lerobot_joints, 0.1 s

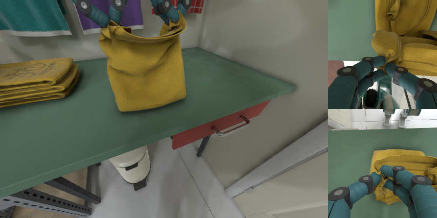R joints 95 48 -66 95 103 -102 -30, 432 -105 1039, -14 -3 -99, -16 99 -1, 0, tips 0 -10 145, 12 5 145, -12 6 147. L joints 114 39 -89 90 -61 82 -12, 418 8 1037, -15 -2 -99, 14 -99 0, 0, tips 0 13 145, 12 -3 147, -12 -2 146. Torso joints 482. Base. Head -15 42. Camera 189 -22 1043, 72 -19 -67, -26 -97 0
{"right_j1.pos": 95.0, "right_j2.pos": 47.8, "right_j3.pos": -65.5, "right_j4.pos": 94.9, "right_j5.pos": 103.2, "right_j6.pos": -102.0, "right_j7.pos": -30.3, "right_grip.pos": 0, "right_thumb_x.pos": 0.0, "right_thumb_y.pos": -10.1, "right_thumb_z.pos": 144.8, "right_index_x.pos": 11.5, "right_index_y.pos": 4.8, "right_index_z.pos": 145.5, "right_middle_x.pos": -11.5, "right_middle_y.pos": 5.5, "right_middle_z.pos": 146.8, "left_j1.pos": 114.1, "left_j2.pos": 38.9, "left_j3.pos": -89.2, "left_j4.pos": 89.6, "left_j5.pos": -61.1, "left_j6.pos": 82.2, "left_j7.pos": -12.1, "left_grip.pos": 0, "left_thumb_x.pos": 0.0, "left_thumb_y.pos": 13.2, "left_thumb_z.pos": 145.3, "left_index_x.pos": 11.5, "left_index_y.pos": -3.3, "left_index_z.pos": 147.4, "left_middle_x.pos": -11.5, "left_middle_y.pos": -2.4, "left_middle_z.pos": 145.7, "t1.pos": 481.6, "forward.pos": 0.0, "left.pos": 0.0, "turn_left.pos": 0.0, "pan.pos": -15.0, "tilt.pos": 42.0}

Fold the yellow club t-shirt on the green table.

{"right_j1.pos": 96.2, "right_j2.pos": 44.9, "right_j3.pos": -69.1, "right_j4.pos": 87.2, "right_j5.pos": 104.0, "right_j6.pos": -101.5, "right_j7.pos": -35.2, "right_grip.pos": 0, "right_thumb_x.pos": 0.0, "right_thumb_y.pos": 11.0, "right_thumb_z.pos": 133.2, "right_index_x.pos": 11.5, "right_index_y.pos": -10.0, "right_index_z.pos": 137.9, "right_middle_x.pos": -11.5, "right_middle_y.pos": -12.7, "right_middle_z.pos": 137.4, "left_j1.pos": 111.8, "left_j2.pos": 37.0, "left_j3.pos": -89.4, "left_j4.pos": 83.0, "left_j5.pos": -60.2, "left_j6.pos": 84.0, "left_j7.pos": -17.2, "left_grip.pos": 0, "left_thumb_x.pos": 0.0, "left_thumb_y.pos": -9.6, "left_thumb_z.pos": 133.8, "left_index_x.pos": 11.5, "left_index_y.pos": 16.4, "left_index_z.pos": 136.6, "left_middle_x.pos": -11.5, "left_middle_y.pos": 13.0, "left_middle_z.pos": 137.3, "t1.pos": 482.3, "forward.pos": 0.1, "left.pos": -0.1, "turn_left.pos": 0.0, "pan.pos": -15.0, "tilt.pos": 42.0}
